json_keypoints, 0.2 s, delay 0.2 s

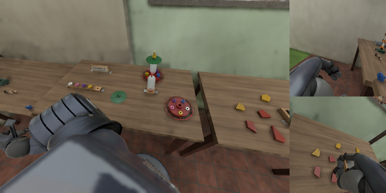R 544 -280 1089, 0 0 -100, 100 0 0, 0, tips 33 78 94, 29 110 122, 5 40 64, -10 38 58, -22 37 54. L -201 663 839, 22 75 -63, 89 -42 -20, 40, tips 15 -20 124, 23 -74 125, 6 -75 125, -10 -40 66, -21 -39 59. Base. Head 41 52. Camera 107 47 1354, 46 41 -79, 66 -75 0
{"right": {"points": [543.7, -280.6, 1209.0, 533.6, -280.4, 1089.0, 553.6, -280.4, 1089.0], "thumb": [32.9, 78.0, 94.0], "index": [28.7, 109.8, 121.7], "middle": [5.2, 39.9, 63.9], "ring": [-10.0, 37.9, 58.4], "little": [-22.2, 37.3, 54.4]}, "left": {"points": [-227.2, 573.7, 914.6, -174.7, 650.7, 833.3, -227.6, 675.9, 845.0], "thumb": [15.0, -19.5, 124.3], "index": [23.5, -74.0, 125.1], "middle": [6.4, -74.6, 125.3], "ring": [-9.7, -40.5, 65.9], "little": [-21.1, -39.2, 59.2]}, "base": [0.0, 0.0, 0.000], "head": [0.719, 0.906]}

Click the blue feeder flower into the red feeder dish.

{"right": {"points": [543.6, -278.3, 1210.4, 533.5, -278.3, 1090.4, 553.5, -278.3, 1090.4], "thumb": [33.1, 78.1, 94.3], "index": [28.7, 110.2, 121.3], "middle": [5.2, 39.9, 63.8], "ring": [-10.0, 37.9, 58.3], "little": [-21.6, 37.3, 54.9]}, "left": {"points": [-221.7, 622.1, 942.5, -158.9, 700.1, 870.1, -206.9, 731.7, 887.2], "thumb": [15.0, -19.3, 124.3], "index": [23.8, -73.7, 125.8], "ring": [-9.7, -40.6, 65.8], "little": [-20.9, -39.2, 59.3]}, "base": [-0.1, 0.0, 0.001], "head": [0.717, 0.906]}
